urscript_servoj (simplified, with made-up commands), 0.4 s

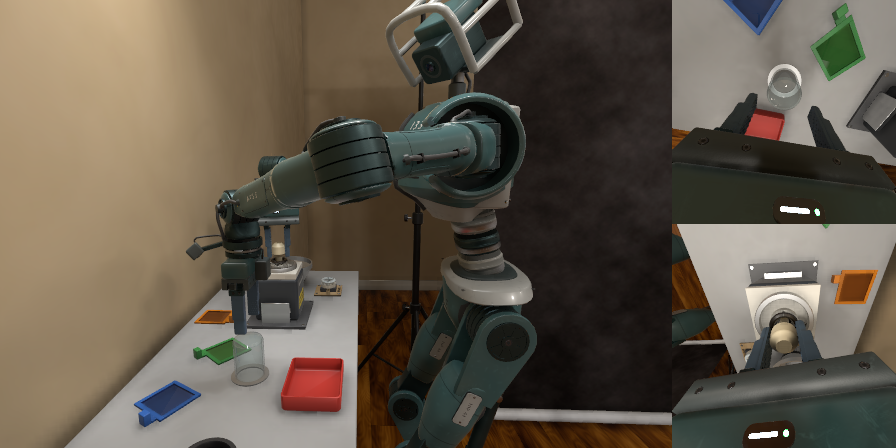R joints 77 13 -82 88 -102 95 151, 453 1 172, -1 -1 -100, 98 21 -1, 33. L joints 87 55 -104 103 84 -75 51, 449 269 119, 0 1 -100, 3 -100 -1, 72. Torso joints 448. Base. Camera 220 909 425, 9 -98 -19, -100 -9 -1
right: servoj([1.3481, 0.2241, -1.4246, 1.5300, -1.7877, 1.6653, 2.6403])
right: rq_move(179)
left: servoj([1.5183, 0.9580, -1.8100, 1.7949, 1.4673, -1.3113, 0.8835])
left: rq_move(89)
set_torso([0.448])
set_base([0.000, 0.000, 0.0000])

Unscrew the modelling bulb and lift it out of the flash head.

right: servoj([1.3549, 0.2246, -1.4336, 1.5300, -1.7813, 1.6589, 2.5099])
right: rq_move(193)
